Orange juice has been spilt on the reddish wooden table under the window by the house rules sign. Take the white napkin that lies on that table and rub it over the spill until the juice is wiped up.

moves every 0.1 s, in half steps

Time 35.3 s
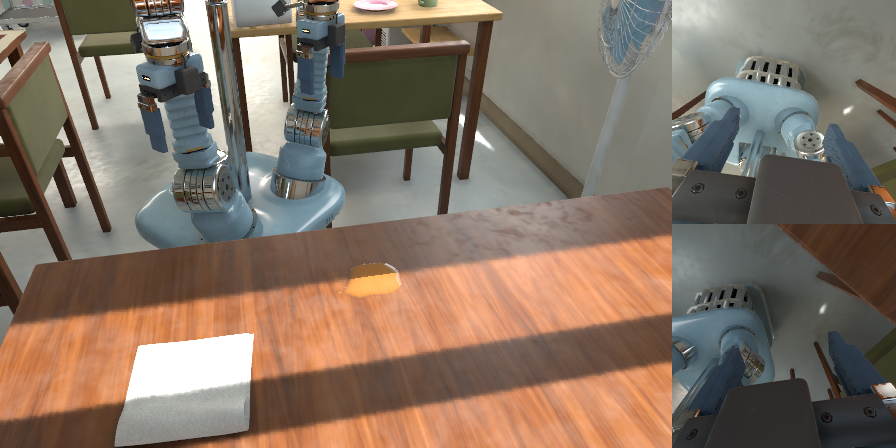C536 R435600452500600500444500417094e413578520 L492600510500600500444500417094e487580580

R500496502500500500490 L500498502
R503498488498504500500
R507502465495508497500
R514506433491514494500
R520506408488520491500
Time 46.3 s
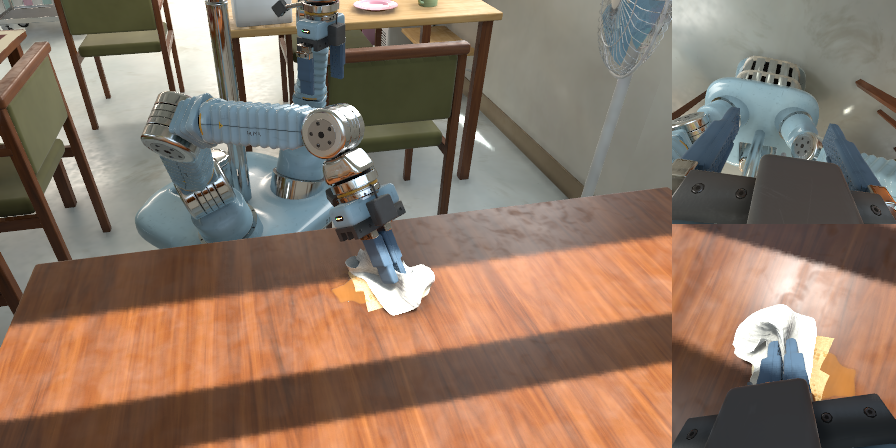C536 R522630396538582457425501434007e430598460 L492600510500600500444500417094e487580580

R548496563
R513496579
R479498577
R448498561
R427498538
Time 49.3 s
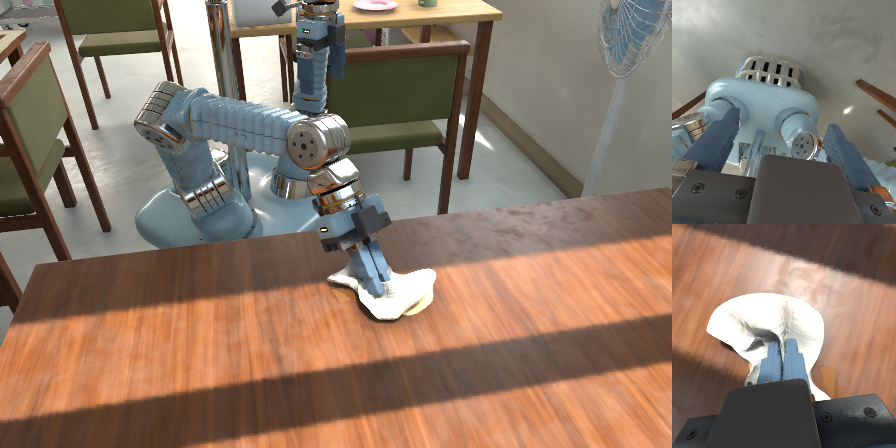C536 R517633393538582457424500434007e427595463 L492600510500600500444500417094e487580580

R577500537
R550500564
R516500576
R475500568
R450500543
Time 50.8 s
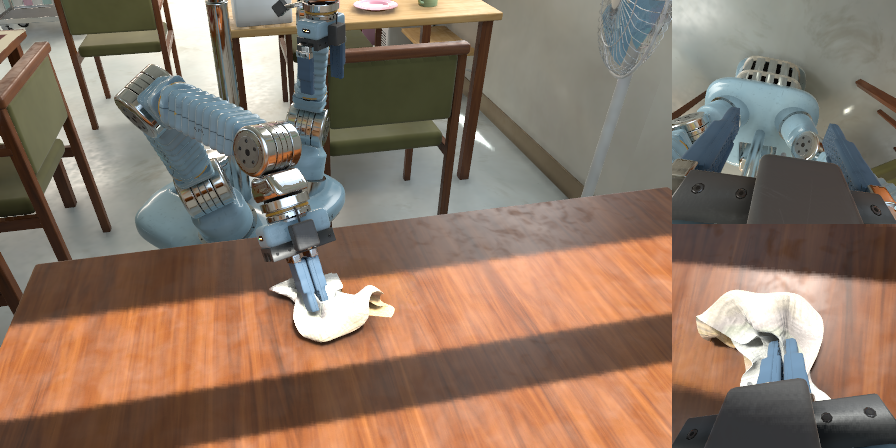C536 R490633382528582450412501452007e418590470 L492600510500600500444500417094e487580580

R416500430500520502500
R422500433500520502500
R432500442500518502500
R447502456500514502500
R471502476
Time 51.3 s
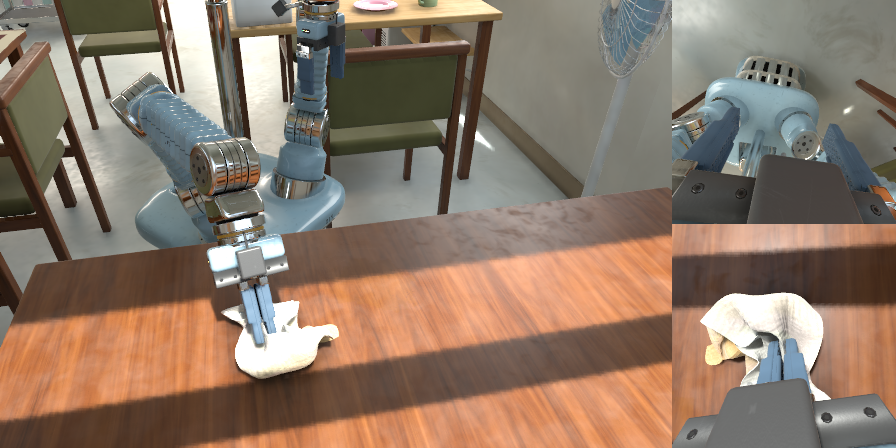C536 R474633369521582447406501465007e417592466 L492600510500600500444500417094e487580580

R488500491
hold
hold
R500496500500500500540
R500498500498500500540
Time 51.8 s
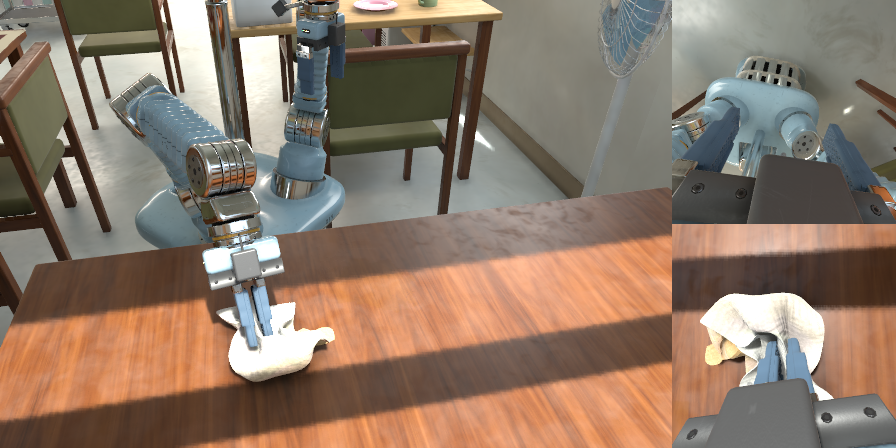C536 R474633368521582447406501465018e417592466 L492600510500600500444500417094e487580580

R500496500498502500540
R500490502500502502540
R501480504500500502540
R498466510500500500526
R493448521
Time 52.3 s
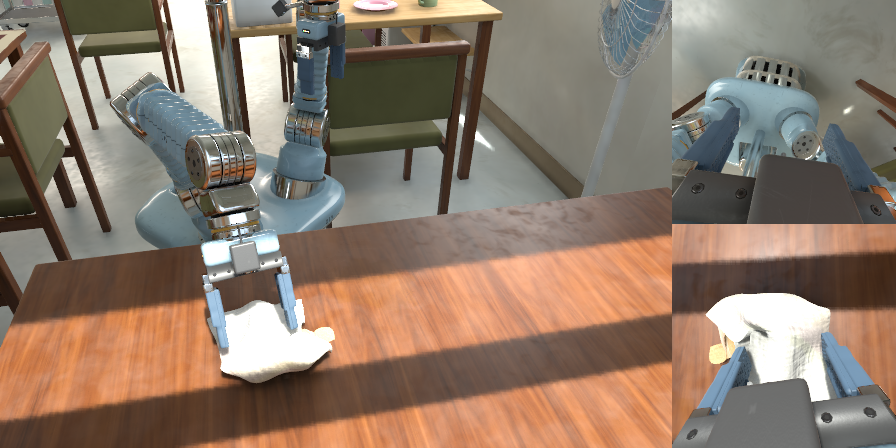C536 R473629369520582446406500466080e417592466 L492600510500600500444500417094e487580580

R490436531
R485428546
R479422559
R474426572
R473434576
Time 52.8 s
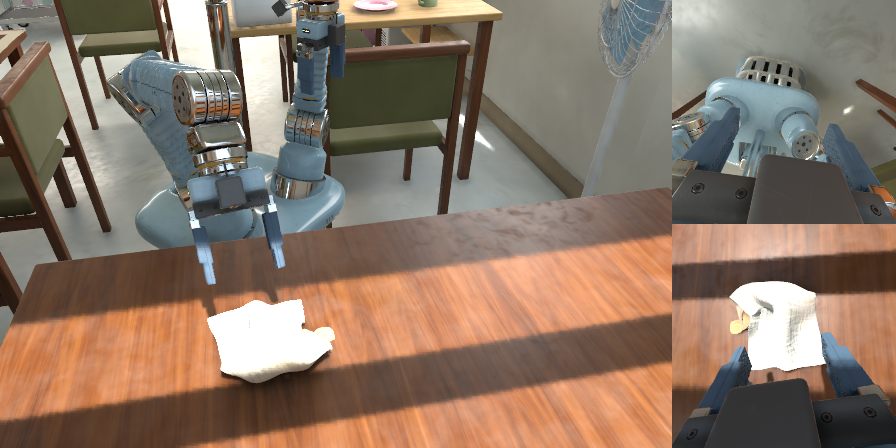C536 R469612382520582446406500466080e414587476 L492600510500600500444500417094e487580580

R474448572
R479462559
R487478536
hold
hold
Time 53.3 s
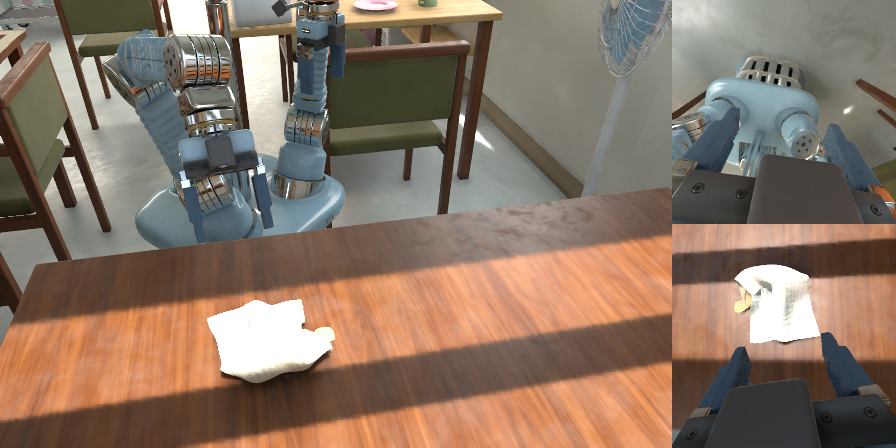C536 R465606392520582446406500466080e409583485 L492600510500600500444500417094e487580580

hold
hold
hold
hold
hold
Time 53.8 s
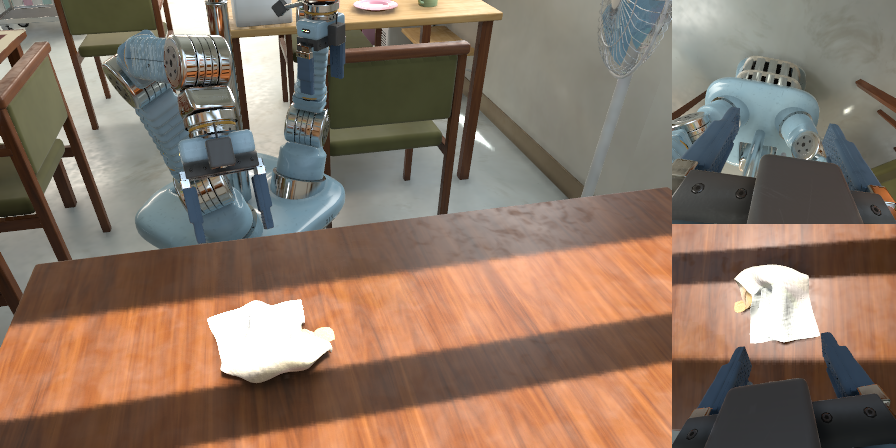C536 R465606392520582446406500466080e409583485 L492600510500600500444500417094e487580580

hold
hold
hold
hold
hold
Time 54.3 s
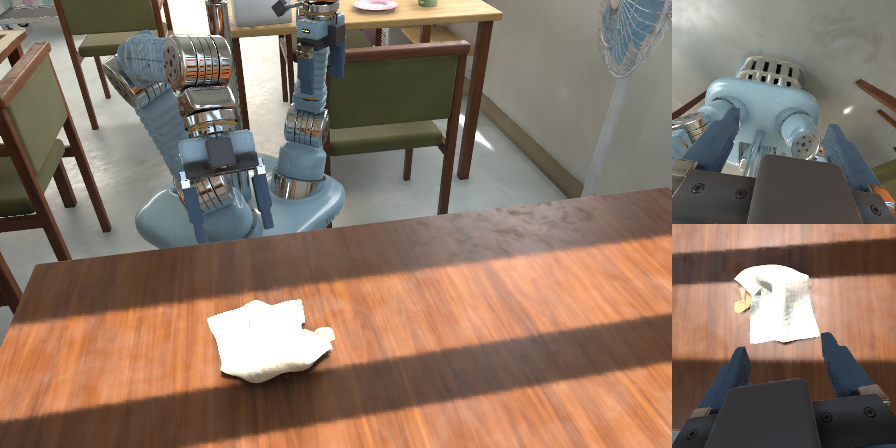C536 R465606392520582446406500466080e410583485 L492600510500600500444500417094e487580580

hold
hold
hold
hold
hold
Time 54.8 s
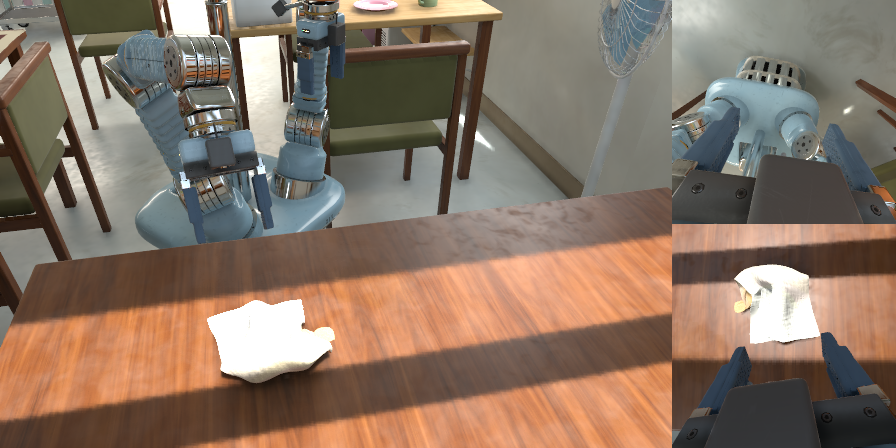C536 R465606392520582446406500466080e410583485 L492600510500600500444500417094e487580580

done
